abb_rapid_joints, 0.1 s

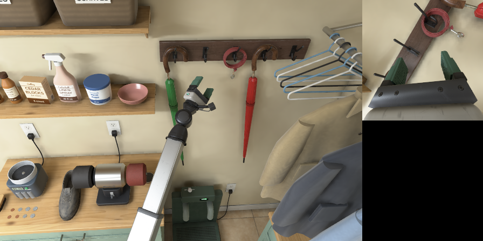R joints 24 118 273 270 97 11 138, 939 -493 654, 72 -54 44, 1 -63 -78, 74. Camera 31 -322 1303, 72 -6 -69, -6 -100 2
MoveAbsJ [24.4,118.3,273.2,269.8,96.6,11.2,138.0], vmax, fine, tool0;
g_MoveTo 73.9;

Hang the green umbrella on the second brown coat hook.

MoveAbsJ [24.9,118.1,265.0,261.6,92.1,4.1,135.5], vmax, fine, tool0;
